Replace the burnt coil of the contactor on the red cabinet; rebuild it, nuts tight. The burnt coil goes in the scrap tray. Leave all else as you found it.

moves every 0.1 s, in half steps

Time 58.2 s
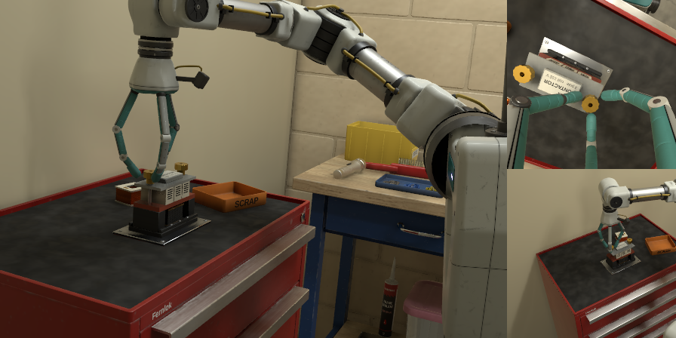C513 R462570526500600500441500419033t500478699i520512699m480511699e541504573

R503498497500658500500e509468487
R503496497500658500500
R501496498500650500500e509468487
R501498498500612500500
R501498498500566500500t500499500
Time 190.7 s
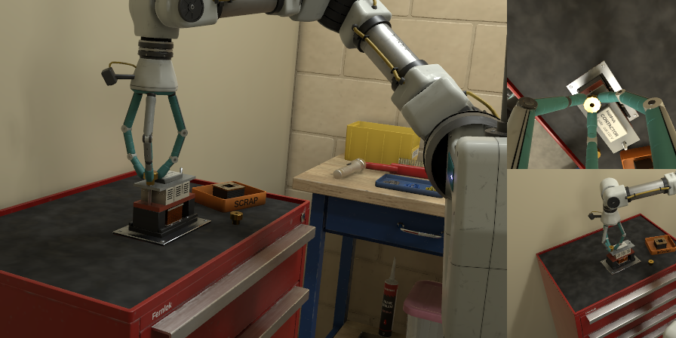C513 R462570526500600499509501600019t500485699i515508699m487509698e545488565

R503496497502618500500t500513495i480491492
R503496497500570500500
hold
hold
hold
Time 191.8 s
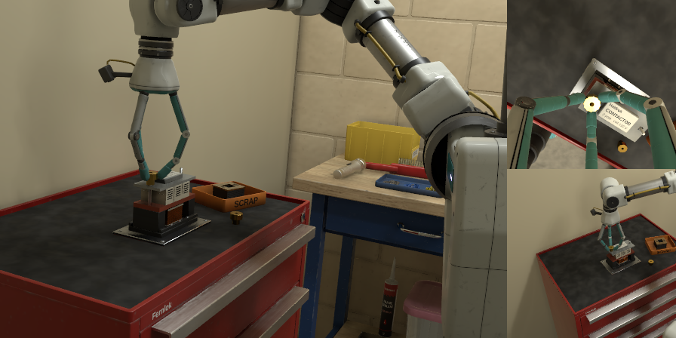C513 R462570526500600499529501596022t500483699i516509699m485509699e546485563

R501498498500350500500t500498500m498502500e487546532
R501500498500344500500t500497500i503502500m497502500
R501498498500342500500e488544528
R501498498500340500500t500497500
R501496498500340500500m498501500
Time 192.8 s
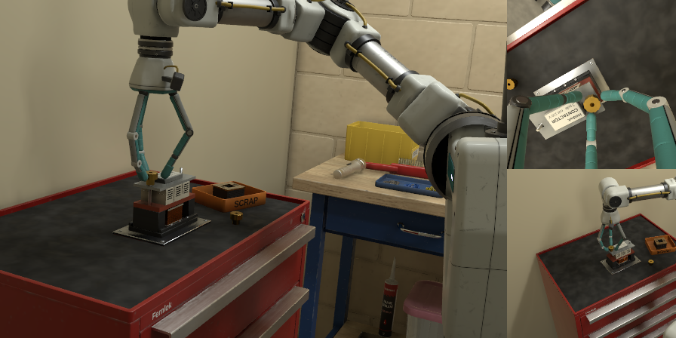C513 R462570527501600500402501480032t500478699i520511700m480511700e542501572

R501498496500340500500
R503496497500340500500e493530512
R503498497500342500500
R501498498500342500500e495530512
R501498498500342500500
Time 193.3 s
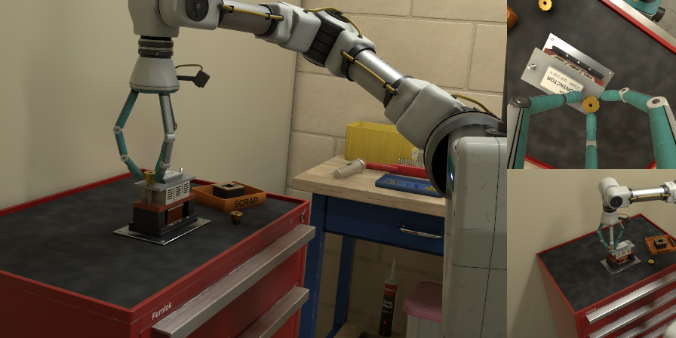C513 R462570526500600500469500405032t500478699i520511700m480511700e540506574

R501498498500340500500
R501498496500340500500e492530508
R501498498500340500500
R501496498500340502500
R503498497500340502500e494528508
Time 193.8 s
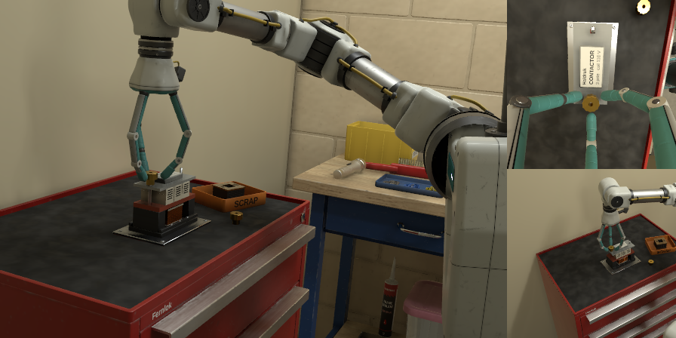C513 R462570526500600500568500426032t500478699i520511700m480511700e538512575

R501496498500348502500
R501498498500388500500
R501496496500432500500
hold
hold
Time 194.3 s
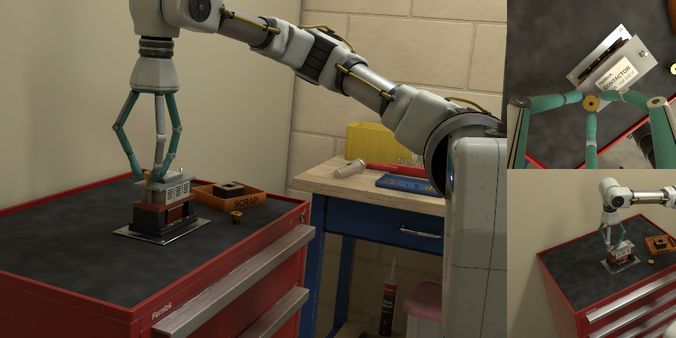C513 R462570526500600500599500487032t500478699i520511700m480511700e537515576

hold
hold
R501498498t500502500i497499500m503499500
R501500498t500504500i495497500m505498500
Rm505498500
R503500497500504500500t500504500i496497500m504497500
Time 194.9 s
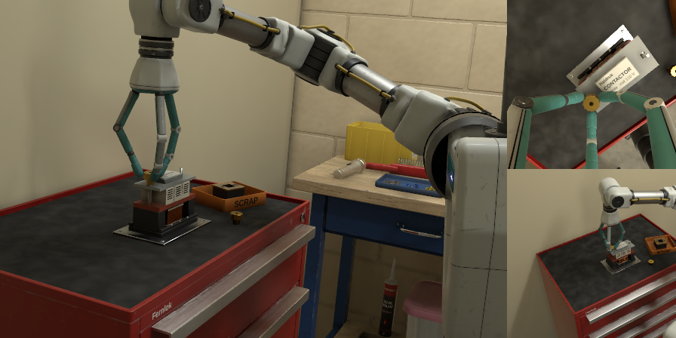C513 R462570526500600500599500489024t500481699i516509700m484509700e537516576

R503498497500516500500t500501500i498499499m502499499
R503498497500536500500t500505498i493496497m507496497e504494501
R501498498500578500500t500509497i488493495m512493495
R501498498502618500500t500511496i486493495m513492495e508482498
R501498498502648500500t500510497i486493495
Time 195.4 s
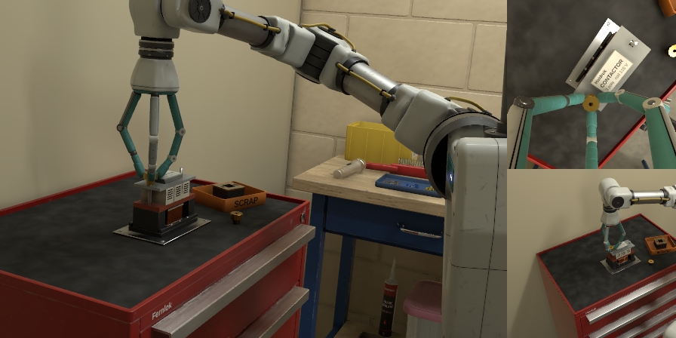C513 R462570526500600500591500458019t500483698i514507699m487508699e538514576

R501496498500662500500t500509497i487494496m511493496e509470494
R503496497500666500500
R503496497500668500500
R503498497500670500500i487492495m513493495e509474494
R503496497500670500500t500511497i486491495m515492495
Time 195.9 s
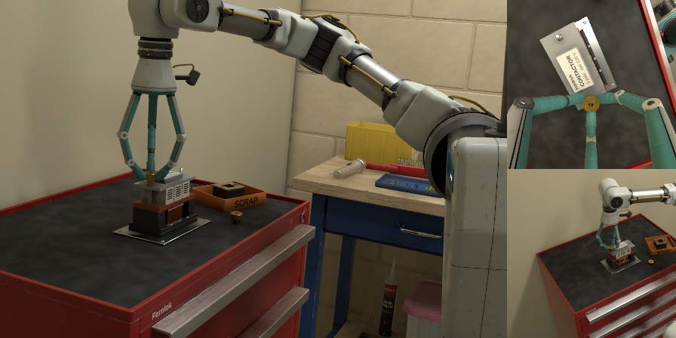C513 R462570526500600500517500401019t500483698i513508699m486507699e539509575

R503498497500670500500t500513496i484490493m517491493e510468491
R503496497500670500500i483489493m518491493
R503498497500670500500e510468489
R503496497500670500500
R503498497500670500500e509464486
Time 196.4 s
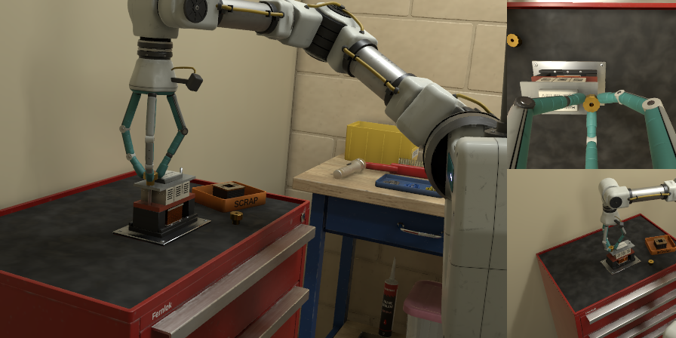C513 R462570527500600500412500452018t500484698i513508699m487508699e541502573

R503498497500670500500
R503498495500668500500
R505498495500668500500e510464483
R503498495500670500500
R503496495500670500500e513458478
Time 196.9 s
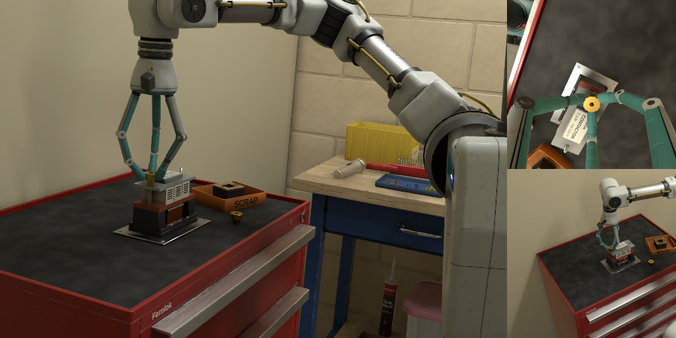C513 R462570527500600500412500548018t500484698i514508699m487508699e543495569

R503498495500670500500
R503498495500670500500e512458474
R503498495500670500500
R501498496500662500500e511456469
R501498496500620500500i481490492m516489493
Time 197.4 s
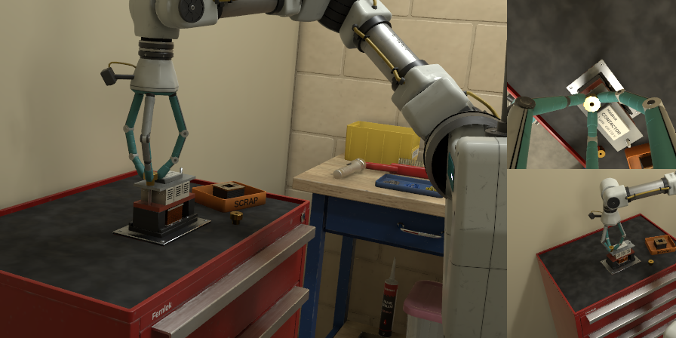C513 R462570526500600499516501599018t500484698i514508699m488509698e545487564

R501496498
hold
R501496498500510500500
hold
hold
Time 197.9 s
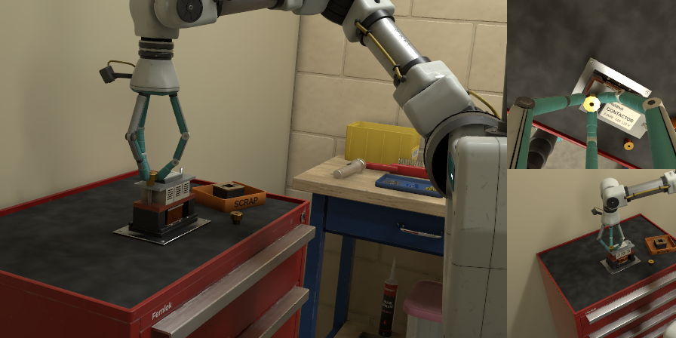C513 R462570526500600499545500589018t500484698i514508699m487508698e546484562

hold
Rt500509497i485492494m512492495
Rt500503499i495497498m504497498
Rt500499500i501500500m499500500
Rt500499500i501501500m499501500
Rt500498500i501501500m499501500
Rt500498500i502501500m498501500
Rt500495500i505502500m495502500
Ri504502500m495502500
Rt500496501i503502500m496502501
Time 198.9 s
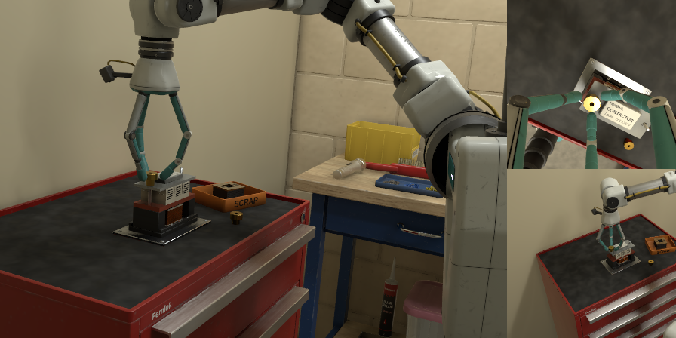C513 R462570526500600499545501589032t500477698i520511699m481511699e546484562

Rm498501501
Ri501501500
Rm499500500
hold
R501488498
R503476497500498500500
R506458501500482500500
R514448505500460500500
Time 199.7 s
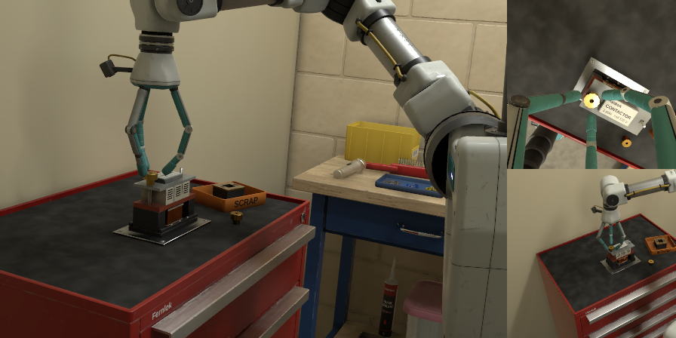C513 R462567527500600499542501591035t500476699i521512699m479512700e547484562

R533454519500430502500e531512534
R555470532500402502500e546526555
R573494546500382500500e559542574
R583514552500368500500e564560585
R586532555502362500500e566572587
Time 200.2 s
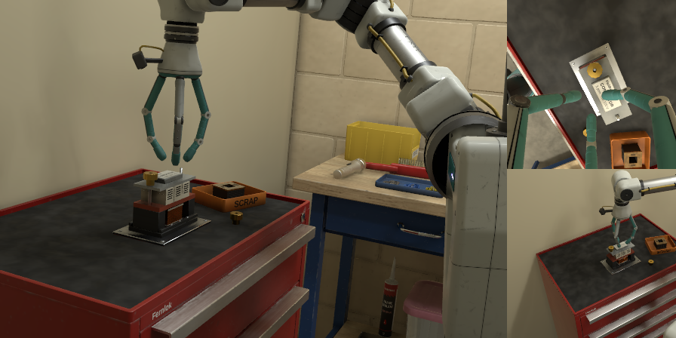C513 R472563533500600499484501599035t500476699i521512699m479512700e555488572

R586544555502360500500e567578582
R583548554502358500500e568580576
R583552552502358500500e570582569
R580556549500358500500e571584563
R577560547500358498500e572586559
